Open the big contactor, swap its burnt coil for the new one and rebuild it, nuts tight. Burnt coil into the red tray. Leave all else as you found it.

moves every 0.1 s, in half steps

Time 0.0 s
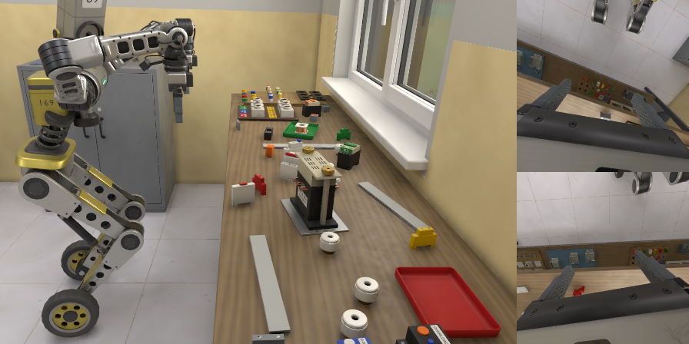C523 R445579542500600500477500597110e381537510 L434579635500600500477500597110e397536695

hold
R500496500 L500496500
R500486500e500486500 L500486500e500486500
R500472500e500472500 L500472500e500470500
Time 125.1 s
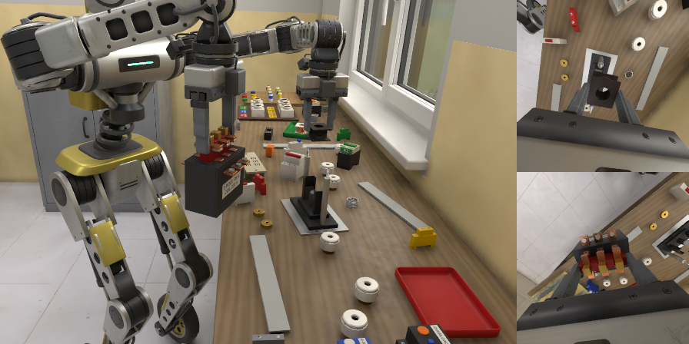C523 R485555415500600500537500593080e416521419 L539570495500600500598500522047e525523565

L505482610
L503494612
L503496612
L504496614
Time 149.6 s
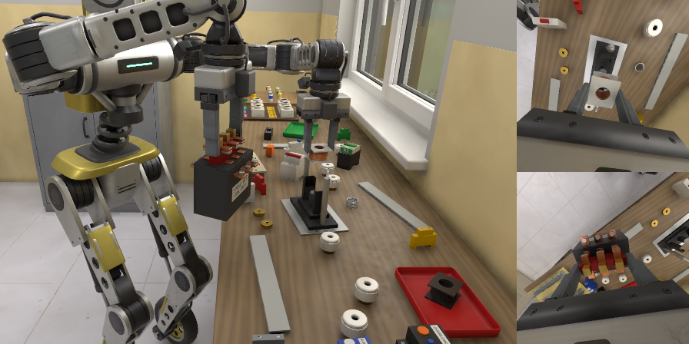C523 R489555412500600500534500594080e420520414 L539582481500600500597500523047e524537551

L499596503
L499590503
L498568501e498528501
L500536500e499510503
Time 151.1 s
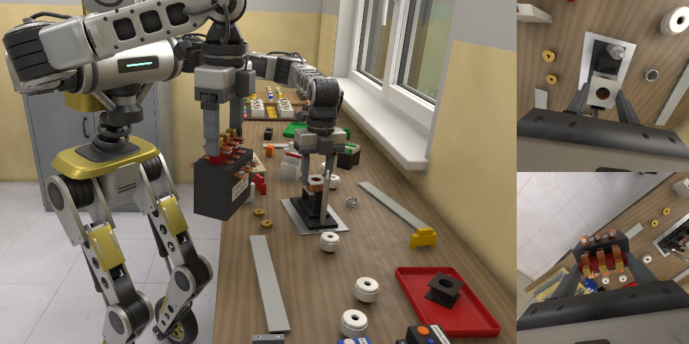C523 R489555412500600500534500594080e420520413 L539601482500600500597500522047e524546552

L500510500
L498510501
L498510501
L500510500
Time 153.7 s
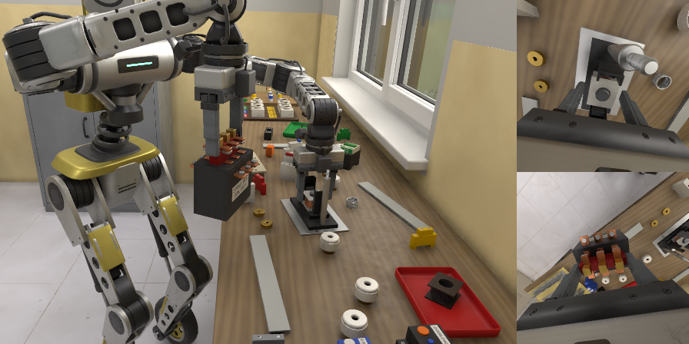C523 R489555412500600500534500594080e420520413 L538611482500600501597500522064e523551552

L501432502500500500497
L506406505
L518408509500500500496e505454509
L548436525e505460515
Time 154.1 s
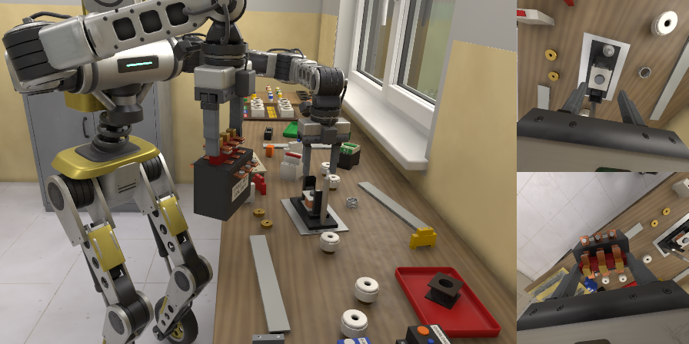C523 R489554412500600500534500594080e420520413 L541593483500600500597500522056e524544553

L575476539500500500496
L588514548
L588536546
L573558540
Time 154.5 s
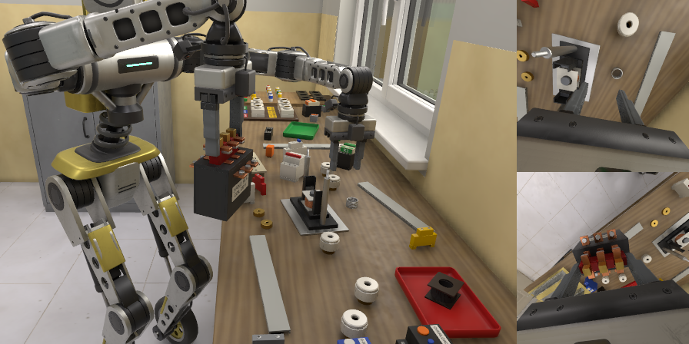C523 R489555412500600500534500594080e420520414 L559596492500600500597500523052e525543556

L558570530
L535568518
L518554509499500498497
L505530503
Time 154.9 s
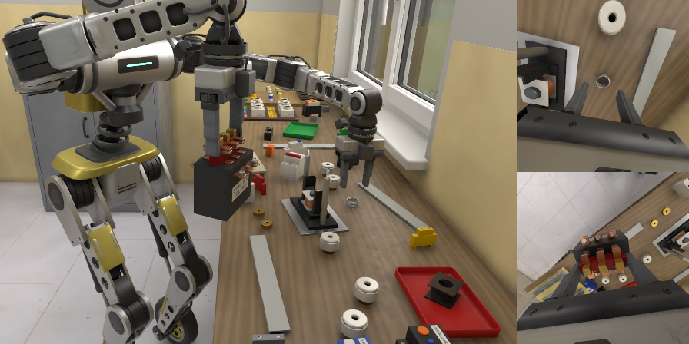C523 R489555412500600500534500594080e420520414 L566609496500600500597500522049e524548555

L500510500
hold
hold
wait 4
L500526500
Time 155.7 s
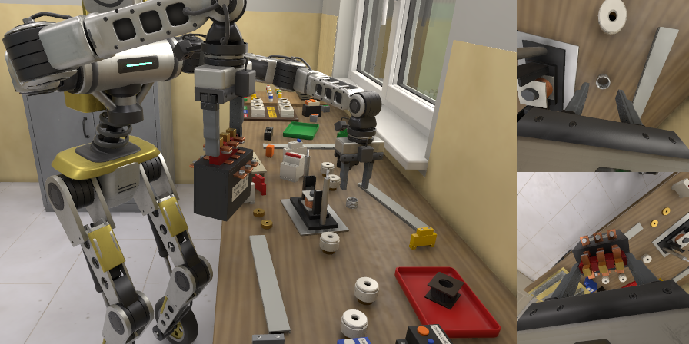C523 R489555412500600500534500594080e420520414 L566610496500600500597500522049e524549555

L500552500
L500562500
L500552500
L501530502
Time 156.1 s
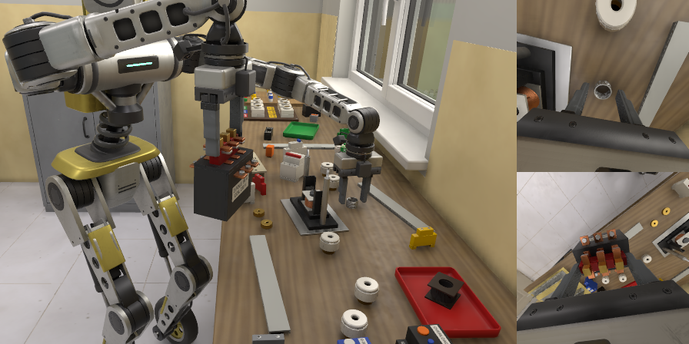C523 R489555412500600500534500594080e420520414 L566621496500600500597500522049e523554553

L500510500500500500500
hold
L498500501500500500477
hold
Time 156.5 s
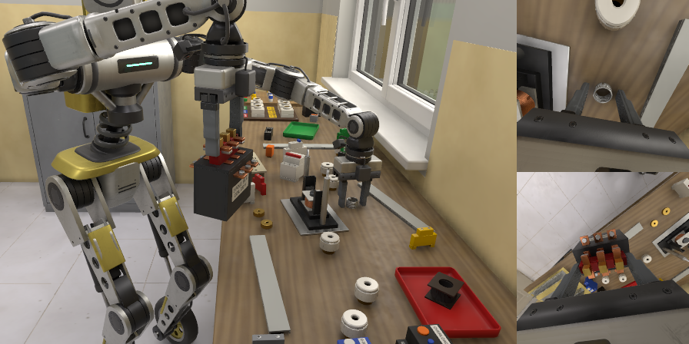C523 R489555412500600500534500594080e420520414 L566623496500600500597500522038e523555552

hold
L500498500
hold
L500498500500500500496
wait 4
L500472500e505482503
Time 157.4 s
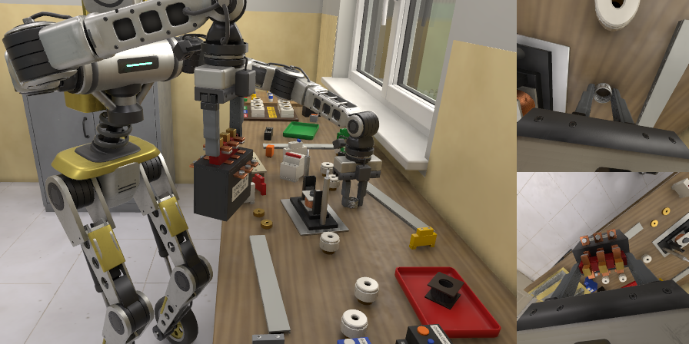C523 R489555412500600500534500594080e420520414 L566622496500600500597500523030e523555552

L498444501e508466512
L496416499
L488408495
L469412482
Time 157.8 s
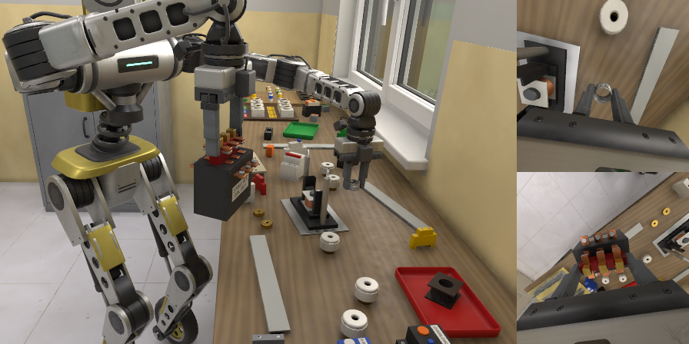C523 R489555412500600500534500594080e420520413 L565607495500600500597500522030e524547555

L445428471
L425450462
L415468457
L418480459
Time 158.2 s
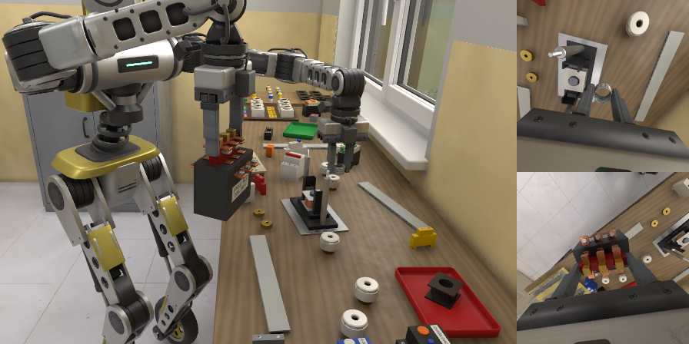C523 R489555412500600500534500594080e420520413 L551596488500600500597500523030e525544555

L430488463e498494482
L450504474e498496488
L466522484e498510488
L483542493e498522492
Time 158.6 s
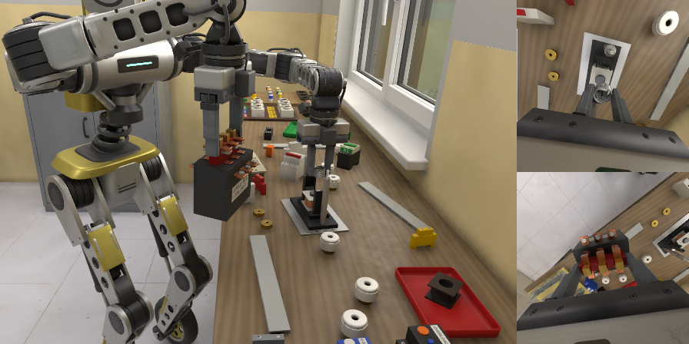C523 R489555412500600500534500594080e420520413 L539596482500600500597500523030e524544552

L495548497e497522499
L500534500
hold
hold
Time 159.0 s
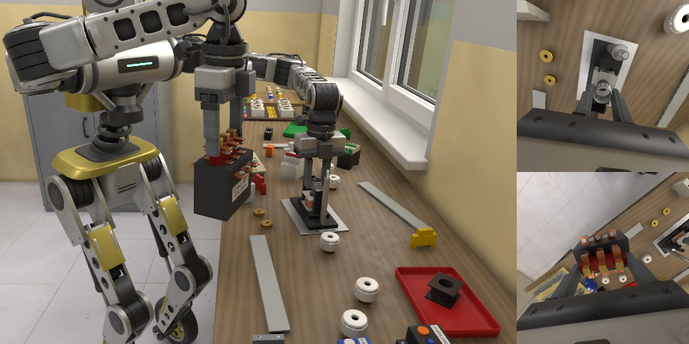C523 R489555412500600500534500594080e420520414 L538603481500600500597500523030e524547552

hold
L501500502
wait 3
L498502501
L499506503
L499510503
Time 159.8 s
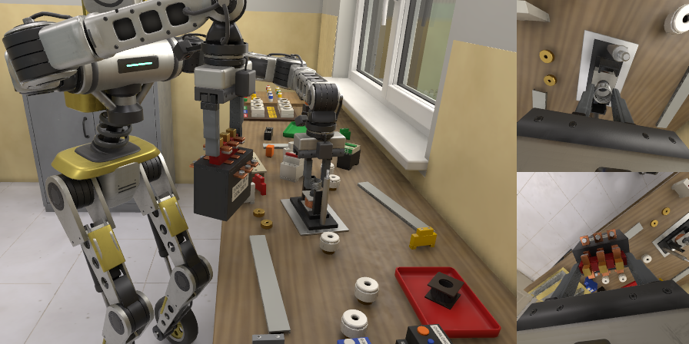C523 R489555412500600500534500594080e420520414 L538604482500600500597500523030e524547552

L501512502
L500512500
L500510500
L500510500
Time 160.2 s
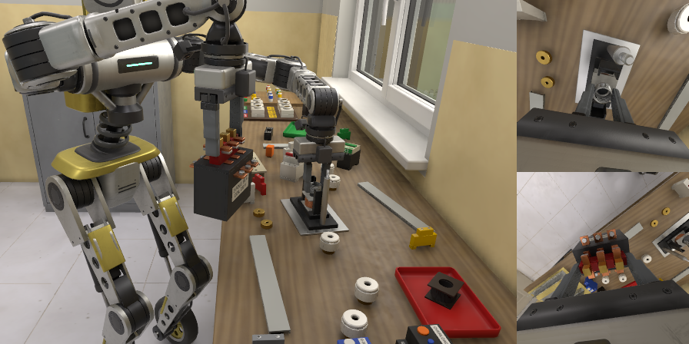C523 R489555412500600500534500594080e420520414 L538606482500600500597500523030e524548552

L500512500
L500510500
L500506500
hold
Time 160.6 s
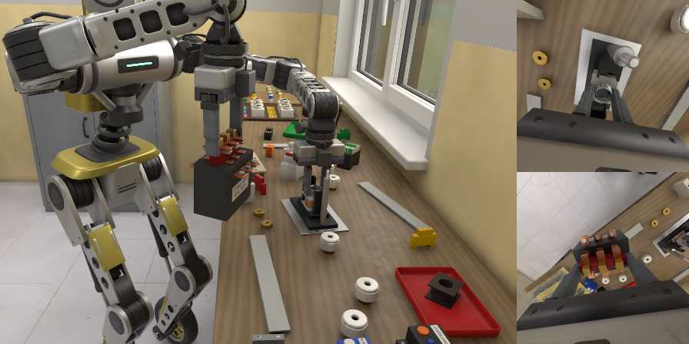C523 R489555412500600500534500594080e420520414 L539608482500600500597500522030e524549552

hold
L498500501500502500518
hold
L501500502500500500500
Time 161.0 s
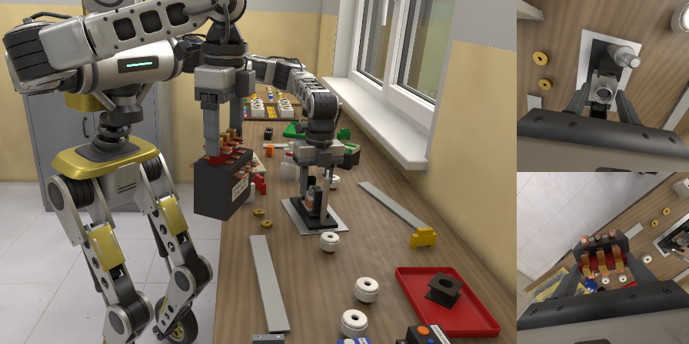C523 R489555412500600500534500594080e420520414 L538608482500600500598500522048e524549552

L501500502
hold
hold
R508496512 L501464502
R518496524500498500500 L504428505
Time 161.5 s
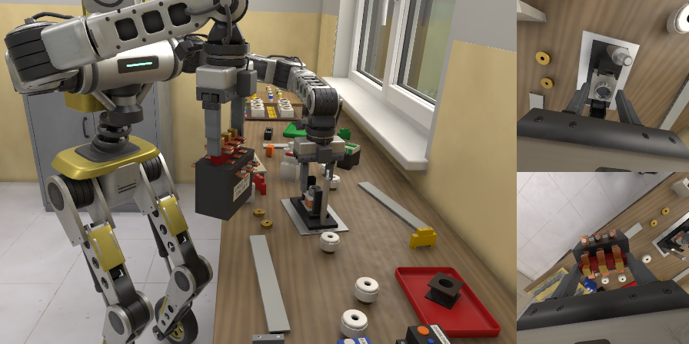C523 R490555414500600500534500594080e420520414 L539603482500600500598500522048e524549553

R524496530 L515404516
R521496527 L528402531
R514496517 L541406546e506454532
L551416557e505458536
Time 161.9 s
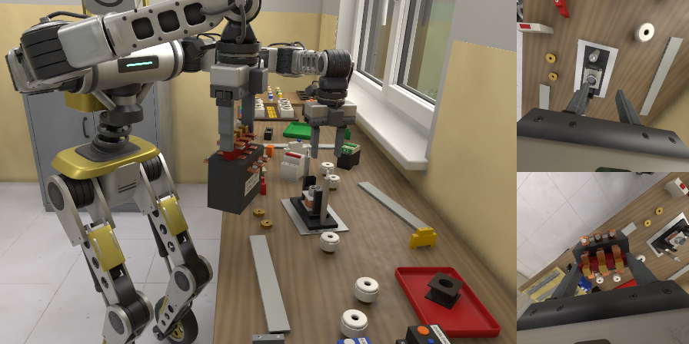C523 R494555418500600500533500594080e425520417 L545584489500600500598500522048e525540557

L558424564e502462535
L558432564
L551444555
L538458543
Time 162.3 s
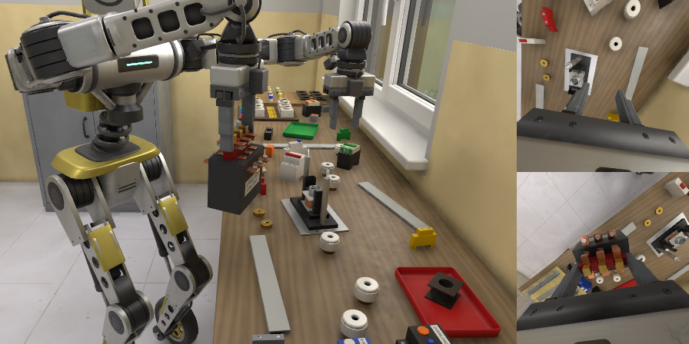C523 R494555418500600500533500594080e425520417 L557570502500600500598500522048e525533564

L520478523
L507492508
hold
hold
B500500501
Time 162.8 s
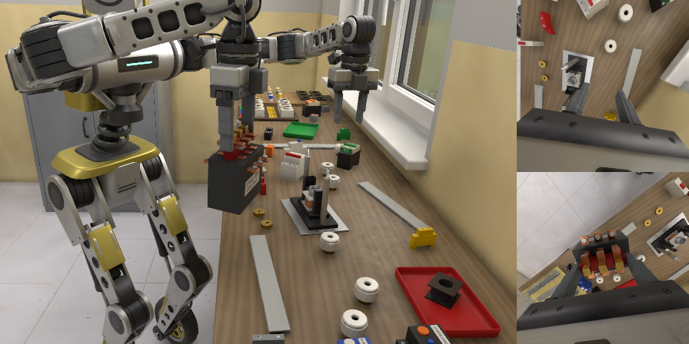C523 R494555418500600500533500594080e425520417 L558568504500600500598500522048e525532565

B500500510
B500500526
R501496504500498500500 B500500544
L501500504 B500500557
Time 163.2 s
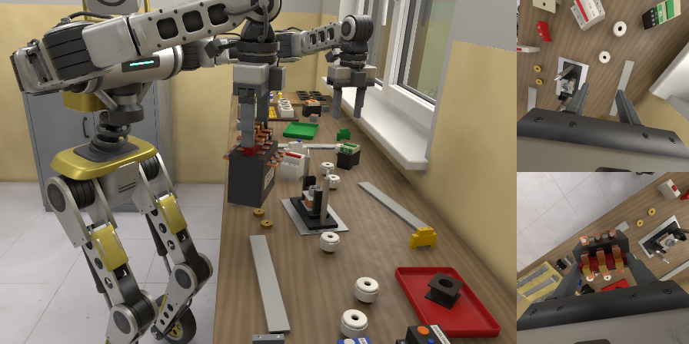C523 R503555426500600500524500597080e432520418 L560568517500600500595500531048e522532573

L499500504 B500500563
B500500562
B500500553
B500500538
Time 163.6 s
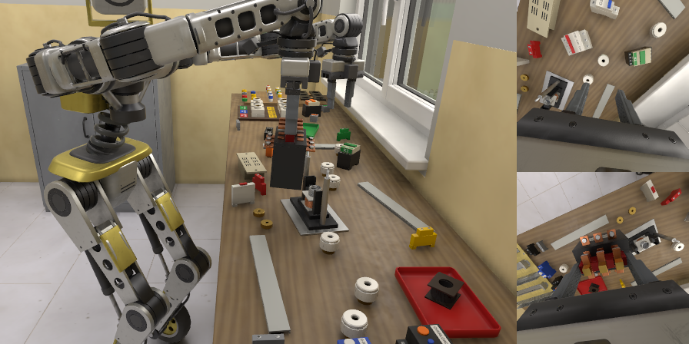C523 R519555445500600500507500600080e451520424 L559568544500600500589500546048e512532593

B500500520
L499498496 B500500512
R497496497 L501500496 B500500520
R500496500 L500500500 B500500538
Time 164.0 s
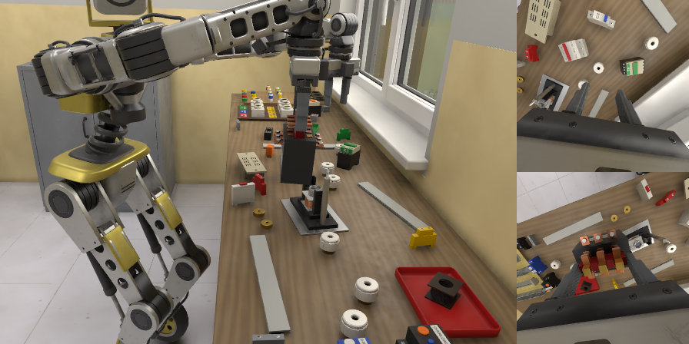C523 R524555451500600500501500600080e457520427 L558568552500600500586500552048e508532599

L500500506 B500500554
R502494506 B500500562
B500500562
B500500556
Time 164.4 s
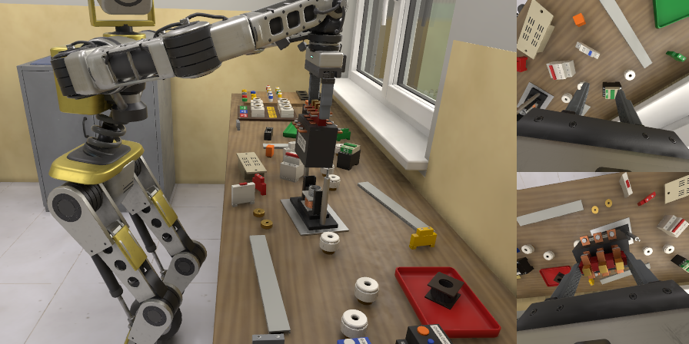C523 R536555473500600500483500599080e473520438 L551568579500600500575500566048e494532615

B500500543
R497496499 B500500526
hold
R498496494 L501500496
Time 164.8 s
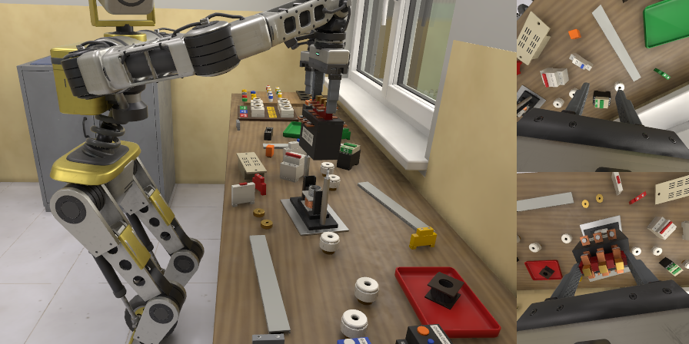C523 R539555482500600500477500597080e481520444 L547568589500600500571500571048e486532623

hold
hold
R499496503
hold
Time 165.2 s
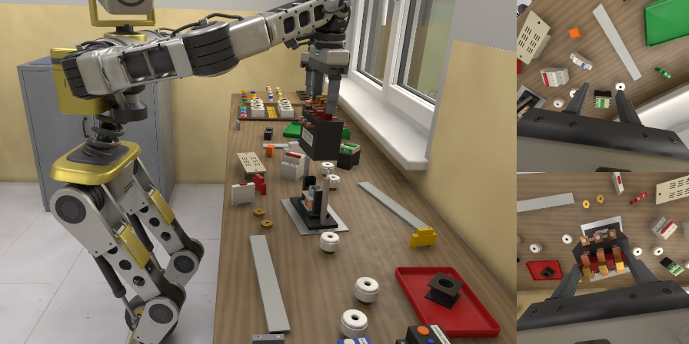C523 R539555481500600500477500597080e481520443 L548568588500600500571500571048e487532622

hold
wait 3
R498514501
R498536501
R498554501
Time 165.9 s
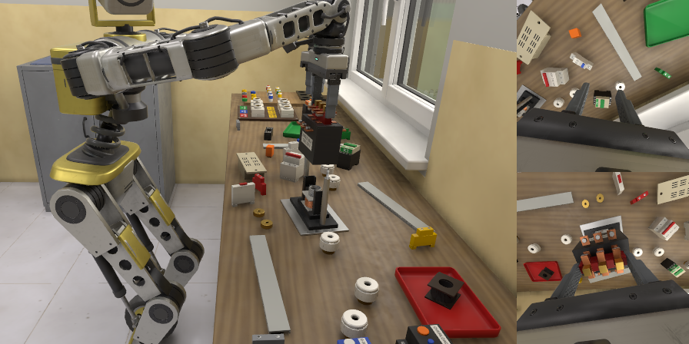C523 R538559481500600500477500597080e481522442 L548568588500600500571500571048e487532622

R500560500500502500500
R500552500
R500536500
R498516501
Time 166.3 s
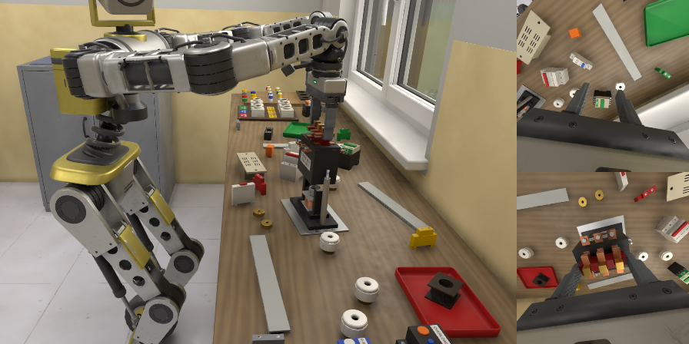C523 R539570481500600500478500597080e481528440 L548568588500600500571500571048e487532622

hold
hold
hold
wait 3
R501498502
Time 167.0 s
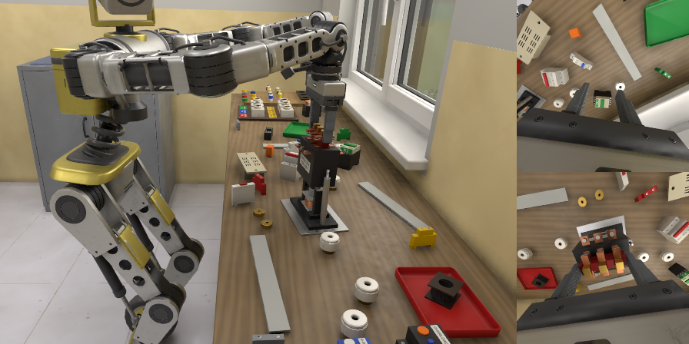C523 R538571481500600500478500597080e481529439 L548568588500600500571500571048e487532622

R501502502
R500508500500498500500
R500508500
R500508500
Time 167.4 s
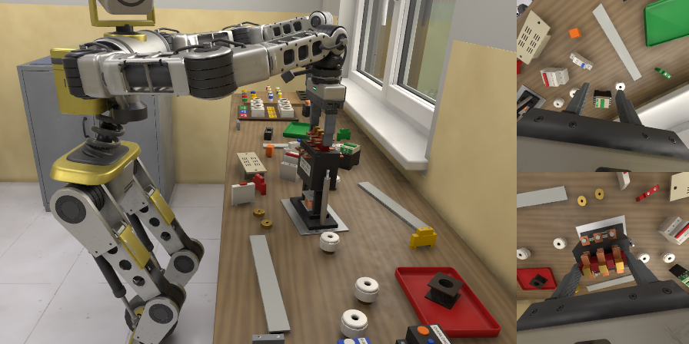C523 R539573481500600500477500597080e481530439 L548568588500600500571500571048e487532622

R500508500
R500508500
R498508501
R498508501
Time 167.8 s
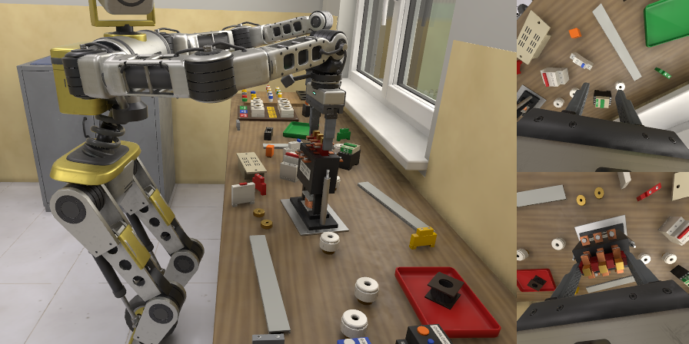C523 R539576482500600500477500597080e481531439 L548568588500600500571500571048e487532622

R500506500
R500506500
R498508501
R498508501
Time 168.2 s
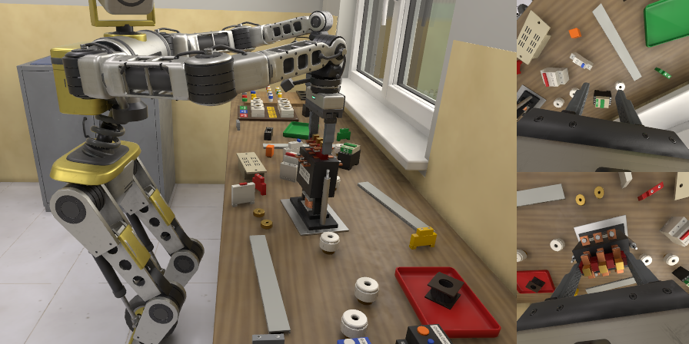C523 R539578481500600500477500597080e481532439 L548568588500600500571500571048e487532622

R500508500
R500508500e497498497
R500508500
R500504500
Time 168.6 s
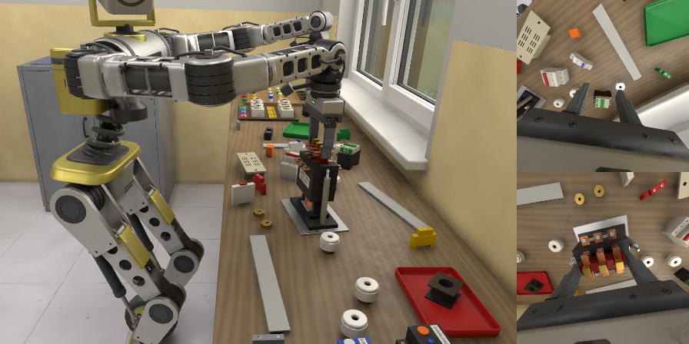C523 R539581481500600500477500597080e481533439 L548568588500600500571500571048e487532622

R499506503
R498508501
R500508500
R500506500
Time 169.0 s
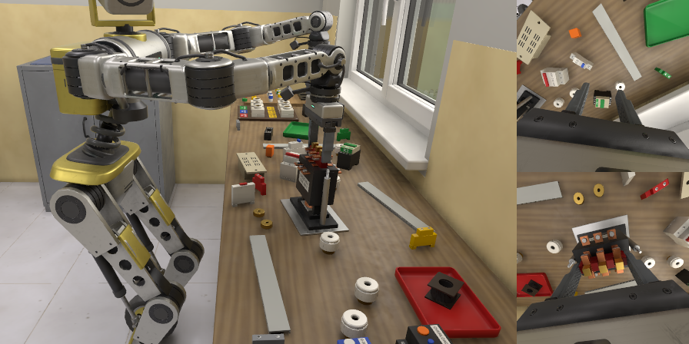C523 R539583481500600500477500597080e481534438 L548568588500600500571500571048e487532622

R500506500
R498508501
R500508500
R500508500
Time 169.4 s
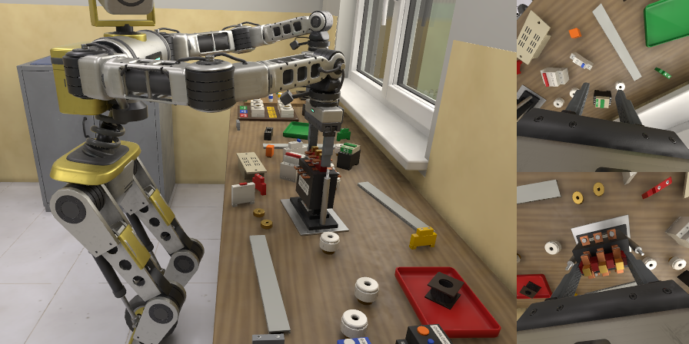C523 R539586481500600500477500597080e481535438 L548568588500600500571500571048e487532622

R500508500
R498508501
R498506501
R500506500
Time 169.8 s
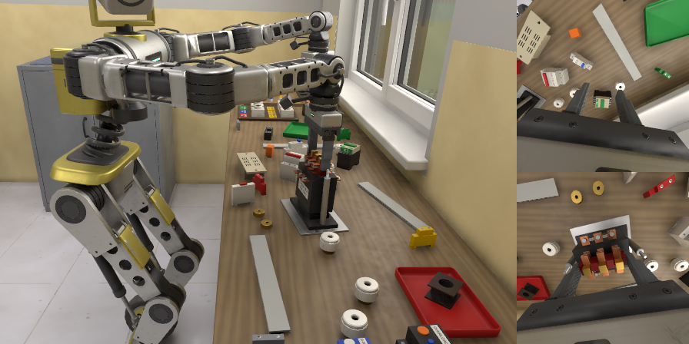C523 R539588482500600500477500597080e481536438 L548568588500600500571500571048e487532622

R500508500
R500508500
R498506501
R500506500
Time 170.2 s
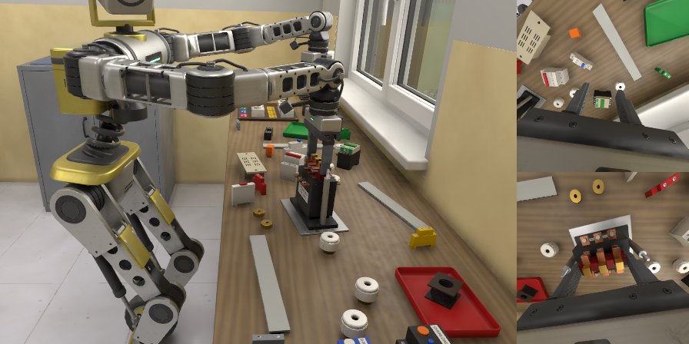C523 R539590481500600500477500597080e481538438 L548568588500600500571500571048e487532622

R500508500
R500508500
R498506501
R498506501
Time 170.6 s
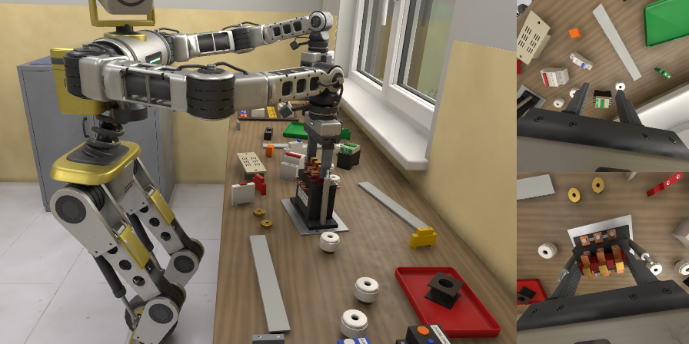C523 R539593482500600500477500597080e481539438 L548568588500600500571500571048e487532622

R498508501
R500510500
R500514500
R500510500
